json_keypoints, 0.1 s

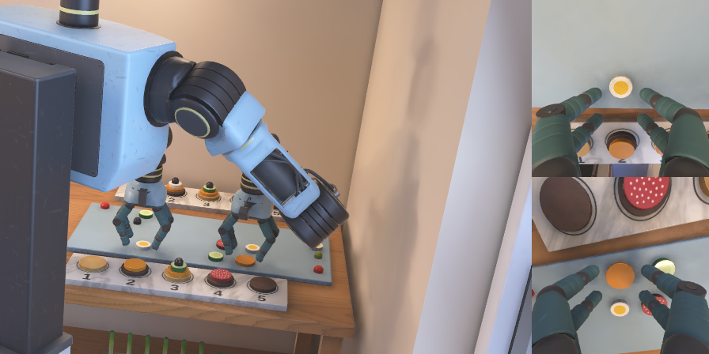R 428 -168 46, 0 0 -100, -26 97 0, 49, tips 19 -33 131, 19 33 131, -19 32 131, -19 -32 131. L 326 25 45, 0 0 -100, 42 -91 0, 44, tips 19 31 131, 19 -30 131, -19 -30 131, -19 30 131. Base. Camera -997 -836 804, 85 39 -35, 45 -88 13
{"right": {"points": [427.4, -167.7, 165.6, 436.4, -200.9, 45.6, 418.7, -134.3, 45.7], "thumb": [18.6, -32.6, 131.0], "index": [18.6, 32.5, 131.0], "middle": [-18.6, 32.2, 130.6], "ring": [-18.6, -32.1, 130.7]}, "left": {"points": [325.1, 25.1, 164.6, 339.1, -4.3, 44.7, 312.0, 54.1, 44.5], "thumb": [18.7, 30.6, 131.1], "index": [18.6, -29.9, 130.7], "middle": [-18.6, -30.2, 130.6], "ring": [-18.6, 30.2, 130.9]}, "base": [0.0, 0.0, 0.000]}

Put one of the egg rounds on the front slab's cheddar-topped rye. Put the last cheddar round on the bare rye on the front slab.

{"right": {"points": [427.3, -167.4, 153.0, 434.5, -193.5, 33.0, 420.5, -140.6, 33.1], "thumb": [18.6, -23.6, 131.0], "index": [18.6, 23.5, 131.0], "middle": [-18.6, 23.7, 130.5], "ring": [-18.6, -23.1, 130.7]}, "left": {"points": [324.9, 25.5, 152.7, 336.8, 0.9, 32.8, 314.1, 49.9, 32.6], "thumb": [18.7, 22.6, 131.1], "index": [18.6, -25.9, 130.7], "middle": [-18.6, -22.7, 130.6], "ring": [-18.6, 25.2, 130.9]}, "base": [-0.2, 0.0, 0.000]}
